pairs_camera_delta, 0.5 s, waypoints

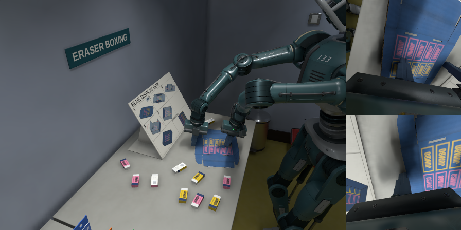R 102 140 1184, -9 86 50, 99 14 -6, 0. L 262 144 1166, -23 83 51, -97 -25 -2, 0. Base. Camera 728, -3 -87 -50

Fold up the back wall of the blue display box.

R: position x=+4 y=+0 z=+0 rotation rx=-0.2 ry=+0.0 rz=-0.9 grip=+1 | L: position x=-1 y=+12 z=+6 rotation rx=-0.1 ry=+0.1 rz=-0.3 grip=+1 | base forward=+0 left=+0 turn_left=+0.0
